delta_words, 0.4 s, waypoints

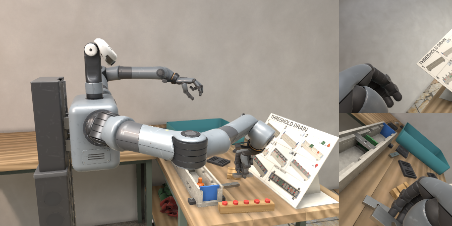R 294 475 1052, 0 100 2, -16 -2 99, 17, tips 16 29 123, 25 63 124, 6 63 125, -13 40 59. L 146 237 1535, 48 87 -10, -85 49 17, 31, tips 17 -23 124, 26 -71 125, 6 -71 124, -13 -40 67. Base. Camera 565, 0 21 98, 100 0 0

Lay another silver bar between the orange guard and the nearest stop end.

R left 97 up 31 near 21 ccw 2 tipleft 1 close 15t502515495i499493498m500493497r500501498 L left 1 tipaway 0t500500500i500500500m500501500r500500500 B500500500
